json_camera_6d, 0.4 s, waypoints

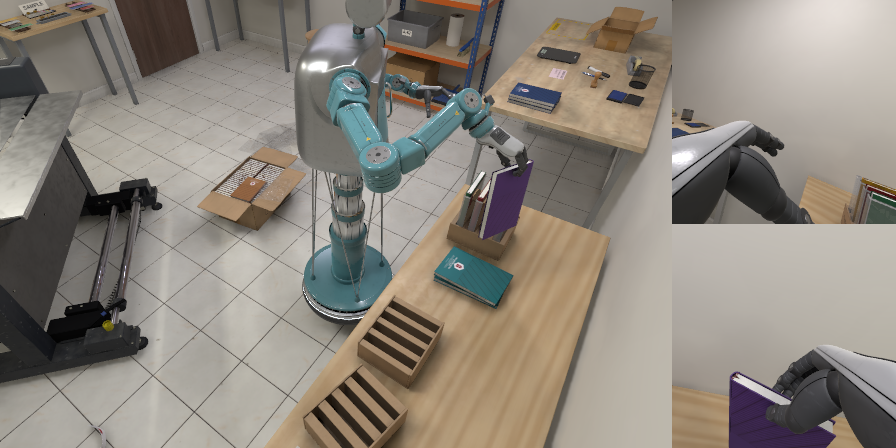R 473 -147 1093, 43 60 68, 54 43 -72, 11, tips 16 32 125, 23 59 125, 7 58 125. L 416 -448 1599, 31 89 -33, -92 37 12, 96, tips 15 12 123, 21 -106 124, 4 -106 125. Base. Camera 1093, -2 -72 -70
{"right": {"position": [0.473, -0.147, 1.093], "rotation": [0.723, -0.677, 0.139, 0.542, 0.430, -0.723], "gripper": 0.011, "thumb": [0.016, 0.032, 0.125], "index": [0.023, 0.059, 0.125], "middle": [0.007, 0.058, 0.125]}, "left": {"position": [0.416, -0.448, 1.599], "rotation": [-0.227, -0.271, -0.935, -0.922, 0.368, 0.117], "gripper": 0.096, "thumb": [0.015, 0.012, 0.123], "index": [0.021, -0.106, 0.124], "middle": [0.004, -0.106, 0.125]}, "base": [0.000, 0.000, 0.000]}

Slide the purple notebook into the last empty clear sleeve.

{"right": {"position": [0.544, -0.265, 1.179], "rotation": [0.498, -0.804, 0.323, 0.767, 0.236, -0.596], "gripper": 0.000, "thumb": [0.018, 0.058, 0.115], "index": [0.022, 0.047, 0.121], "middle": [0.006, 0.045, 0.118]}, "left": {"position": [0.416, -0.448, 1.599], "rotation": [-0.227, -0.272, -0.935, -0.922, 0.368, 0.117], "gripper": 0.096, "thumb": [0.015, 0.012, 0.123], "index": [0.021, -0.106, 0.124], "middle": [0.004, -0.106, 0.125]}, "base": [0.000, 0.000, 0.000]}
